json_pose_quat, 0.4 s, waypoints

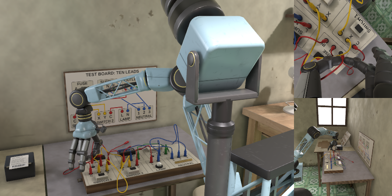R 657 238 910, -12 -5 -99, -48 88 2, 4, tips 0 -15 159, 30 95 177, 0 12 161, -30 94 176. Camera -469 645 1519, 82 -51 -27, -53 -85 0
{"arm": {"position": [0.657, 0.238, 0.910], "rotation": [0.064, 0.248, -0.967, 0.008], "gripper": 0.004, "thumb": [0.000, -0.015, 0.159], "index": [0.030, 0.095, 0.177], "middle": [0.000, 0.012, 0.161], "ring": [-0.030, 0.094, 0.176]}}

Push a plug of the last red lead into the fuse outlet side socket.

{"arm": {"position": [0.656, 0.240, 0.900], "rotation": [0.061, 0.248, -0.967, 0.005], "gripper": 0.000, "thumb": [0.000, -0.007, 0.154], "middle": [0.000, -0.001, 0.154]}}
